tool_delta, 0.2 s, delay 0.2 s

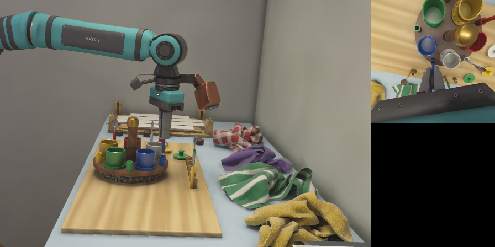R -38 291 1155, 0 100 0, -50 0 87, 7. Camera 428, 1 22 98, 100 -7 0

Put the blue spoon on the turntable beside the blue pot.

R500500513500500500493
